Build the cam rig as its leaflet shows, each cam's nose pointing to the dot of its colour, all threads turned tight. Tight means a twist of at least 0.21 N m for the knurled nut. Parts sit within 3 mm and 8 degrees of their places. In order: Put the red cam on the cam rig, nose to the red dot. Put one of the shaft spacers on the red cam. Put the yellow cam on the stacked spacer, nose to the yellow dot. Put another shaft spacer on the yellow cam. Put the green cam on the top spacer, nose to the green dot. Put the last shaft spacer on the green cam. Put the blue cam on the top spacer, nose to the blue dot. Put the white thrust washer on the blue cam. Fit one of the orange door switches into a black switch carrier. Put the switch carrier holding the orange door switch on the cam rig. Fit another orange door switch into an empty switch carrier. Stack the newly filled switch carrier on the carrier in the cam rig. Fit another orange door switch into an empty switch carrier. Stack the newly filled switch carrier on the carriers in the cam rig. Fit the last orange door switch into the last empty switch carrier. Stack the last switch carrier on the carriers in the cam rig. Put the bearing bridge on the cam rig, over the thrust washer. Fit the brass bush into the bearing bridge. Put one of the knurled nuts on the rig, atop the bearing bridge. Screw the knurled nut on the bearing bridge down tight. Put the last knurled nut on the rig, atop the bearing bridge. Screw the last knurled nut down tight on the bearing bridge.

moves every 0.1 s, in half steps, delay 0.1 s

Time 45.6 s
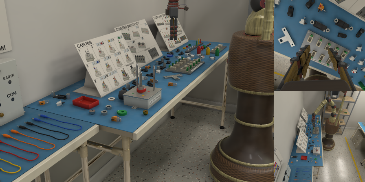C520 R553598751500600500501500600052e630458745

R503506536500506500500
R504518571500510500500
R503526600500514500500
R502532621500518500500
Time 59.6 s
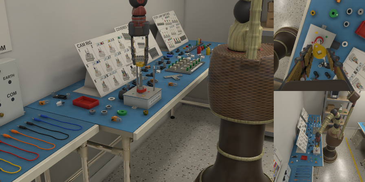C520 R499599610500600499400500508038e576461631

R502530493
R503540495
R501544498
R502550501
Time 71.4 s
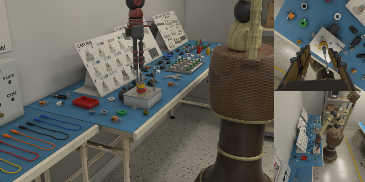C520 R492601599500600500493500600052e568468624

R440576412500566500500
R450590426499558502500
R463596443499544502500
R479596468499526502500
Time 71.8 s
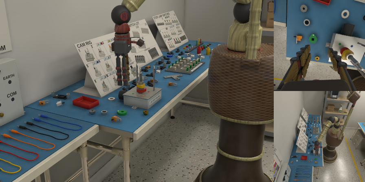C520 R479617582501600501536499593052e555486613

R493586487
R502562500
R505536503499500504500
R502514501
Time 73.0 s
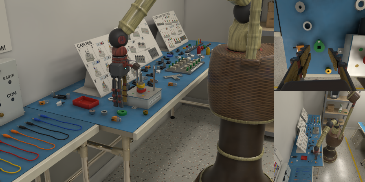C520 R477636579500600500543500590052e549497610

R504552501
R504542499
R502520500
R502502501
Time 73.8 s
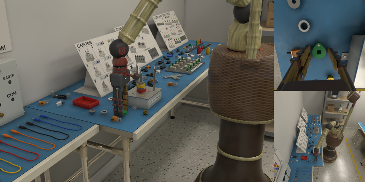C520 R477646579500600500544500590052e546502609

hold
hold
hold
hold
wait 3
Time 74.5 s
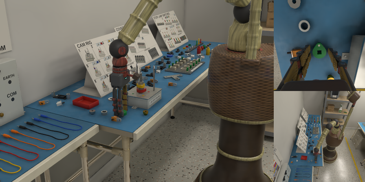C520 R477646579500600500544500590052e546502609

hold
hold
hold
hold
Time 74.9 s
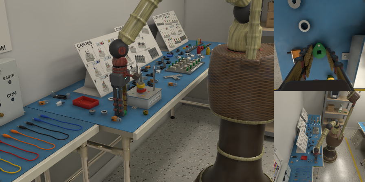C520 R477646579500600500544500590039e546502609

hold
hold
hold
R502486501
R502472501
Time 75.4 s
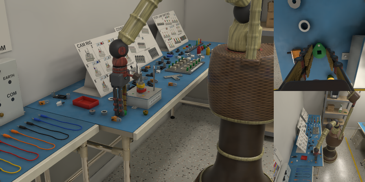C520 R477646579500600500544500590038e546502609

R502444501
R502422501
R500404500
R504400501
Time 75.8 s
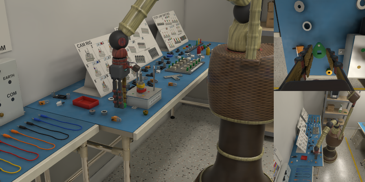C520 R477632579500600500544500590038e551493611

R505398505500496500500
R510396514500490500500
R525398535502476500500
R544402559501462498500
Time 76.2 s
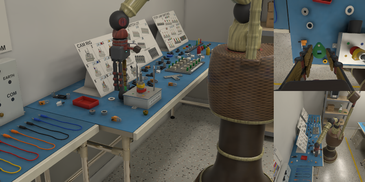C520 R479612582499600500537500593038e559480615

R560416582500446498500
R568432594500436498500
R570460596501436498500
R564482587501440498500
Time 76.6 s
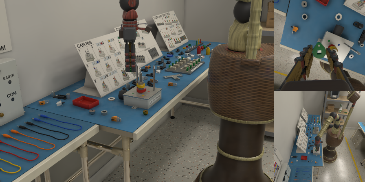C520 R492598599499600499497501600038e572465626

R547496564501456498500
R529498540502472500500
R515498519
hold
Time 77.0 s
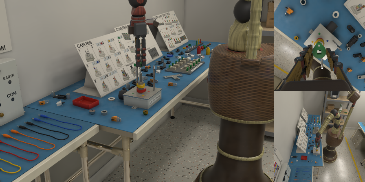C520 R499598609500600500474500597038e577462631

hold
hold
R502500501
R502506501
R504518501
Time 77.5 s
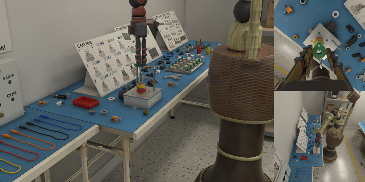C520 R499599609500600500474500597038e576462631

R504532501
R502540501
R502544501
R502552501
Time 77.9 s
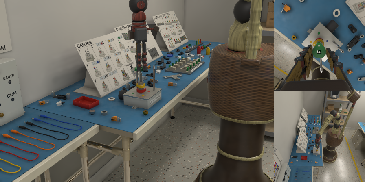C520 R499606609500600500474500597038e572466630

R504558501
R502548501
R502528500
hold
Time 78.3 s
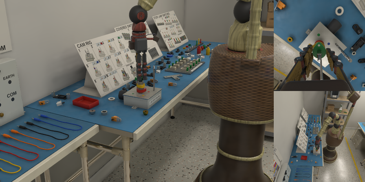C520 R499617609500600500474500597038e567471628

R502500501
hold
hold
R502496501
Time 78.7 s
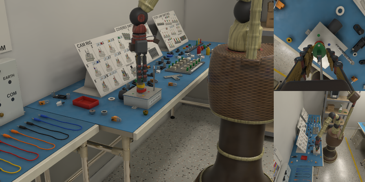C520 R499617609500600500474500597038e567471628

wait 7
R502496501500500500510
R502496501500500500509
hold
hold
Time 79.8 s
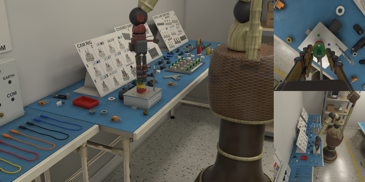C520 R499617609500600500474500597044e567471628

hold
hold
R504494499
R504486499
R502470500
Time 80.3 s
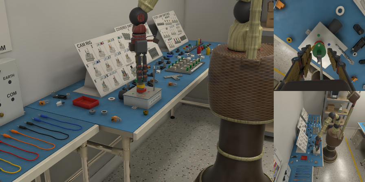C520 R499617609500600500474500597048e568470628

R502444500
R498422499
R485422489500498500500
R467444477
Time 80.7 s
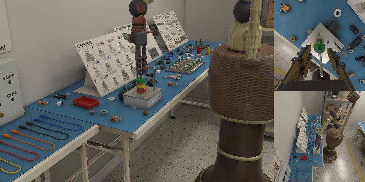C520 R498604608500600500474500597047e573465630

R442490457500496500500
R419530442500496500500
R411566436500496500500
R412580438500496500500
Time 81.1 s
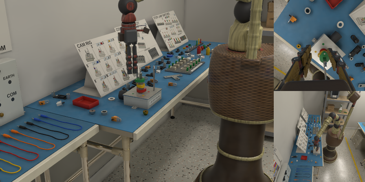C520 R482608597501600501472500596047e562474623

R416588439499494502500
R417586441
R422586444499496502500
R429578448499496502500
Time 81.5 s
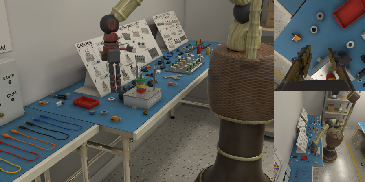C520 R465626585501600501469500595048e546496614

R449558462
R469532477497498505500
R490508492
R500498500
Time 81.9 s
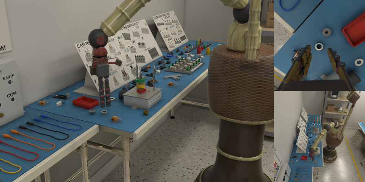C520 R457635579501600500467500594047e540508611

R502496501
hold
hold
R502500501
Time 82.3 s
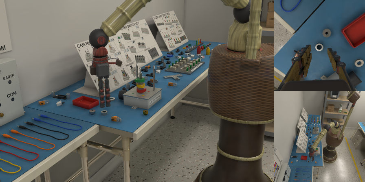C520 R457635579500600500467500594047e540508611

R502508501
R502522501
R502540500
R502550500
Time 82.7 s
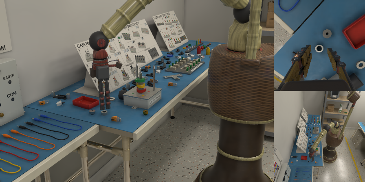C520 R456640579500600500467500594047e539511610

R504540499
R502520500
R502502501
hold
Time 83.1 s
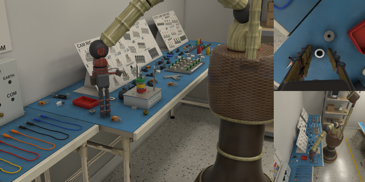C520 R456646579500600500467500594047e537516610

hold
hold
R502496501500500500470
hold
hold
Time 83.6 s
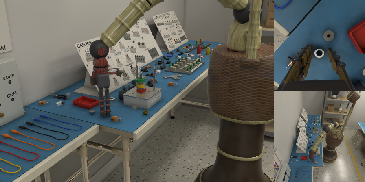C520 R456646579500600500467500594047e537516610

hold
hold
hold
hold
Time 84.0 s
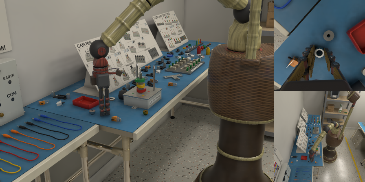C520 R456646579500600500467500594027e537516610

hold
hold
R502482500
R502464500
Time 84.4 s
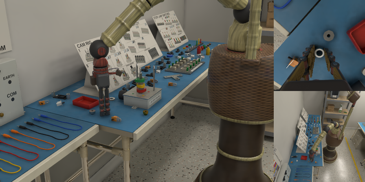C520 R456646579500600500467500594026e538515610

R504432501
R510410506
R528390520500504500500
R553386536502510500500
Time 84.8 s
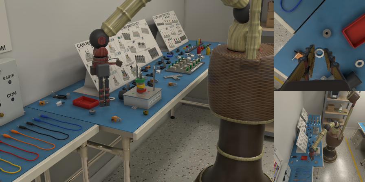C520 R458630580499600500468500595026e542502612

R578388554500514500500
R596394568501518498500
R606400576501518496500
R608408575501518496500
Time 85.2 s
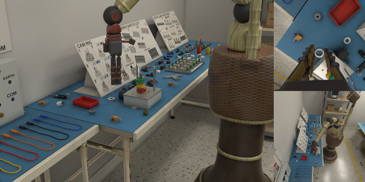C520 R476608593498600499479500598026e559478621

R608432575501520496500
R603458571501520496500
R580482554503514495500
R550492535501508498500
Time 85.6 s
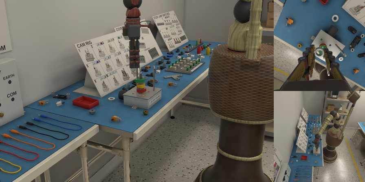C520 R496598607499600499491501600026e575463630

R525500516501504498500
hold
hold
hold
